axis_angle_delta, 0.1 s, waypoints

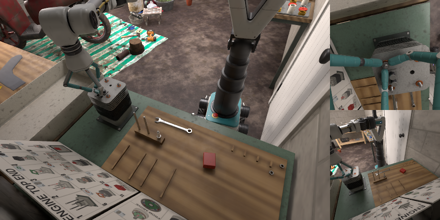R 524 -535 148, 0 0 -100, -61 79 0, 15, tips 0 -12 165, 12 7 167, -13 7 167. Base. Camera 905 -74 662, -57 -25 -78, -32 94 -7

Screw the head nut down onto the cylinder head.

position: 0.0 0.0 0.0; rotation: -0.10 -0.20 0.98 0.6; gripper: 1.8; thumb: 0.0 -0.3 0.2; index: 0.1 0.1 0.0; middle: 0.0 0.0 0.1
base: 0.0 0.0 0.0
